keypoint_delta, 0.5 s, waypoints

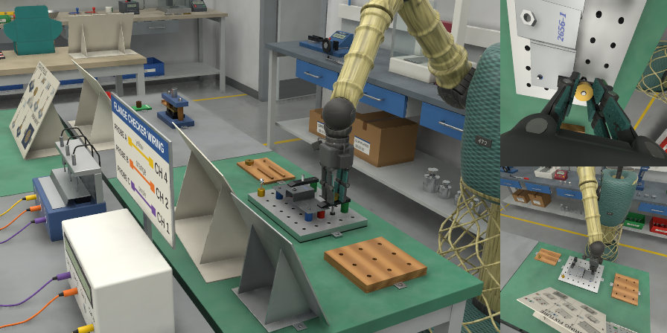R 242 668 1496, 1 100 -1, 92 0 39, 25. Camera 753, 0 37 93, 100 -1 0

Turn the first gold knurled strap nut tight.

R500501500493499491508499510
